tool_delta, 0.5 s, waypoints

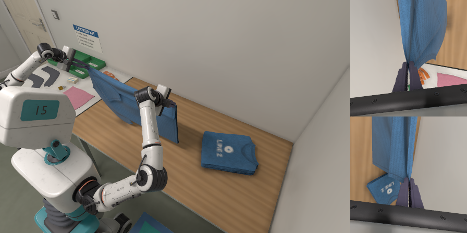R -3 661 754, 39 69 61, 37 -72 58, 3. L -536 660 1098, 39 69 61, -37 72 -58, 6. Base. Camera 1129, 1 70 71, 100 -2 0

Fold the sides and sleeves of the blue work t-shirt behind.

R502472416484500500497 L498528416516500500501
